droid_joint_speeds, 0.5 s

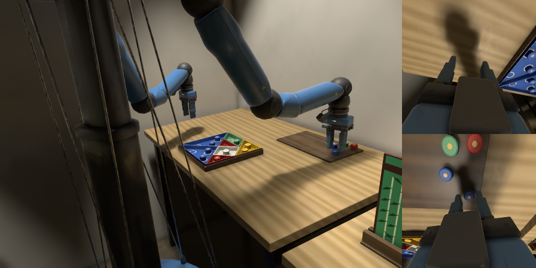R joints 32 25 72 0 -97 -14, 510 -480 42, 0 0 -100, -31 -95 0, 35. L joints 0 19 93 0 -112 -26, 541 219 108, 0 0 -100, -43 -90 0, 60. Torso joints 716. Base. Camera -586 -640 485, 77 55 -33, 55 -83 -9

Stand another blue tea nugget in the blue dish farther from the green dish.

[0.00, -0.01, -0.06, 0.01, 0.07, 0.00, 0.75, 0.00, 0.00, 0.00, 0.00, 0.00, 0.00, 0.36, 0.000, 0.000, 0.000, 0.000]
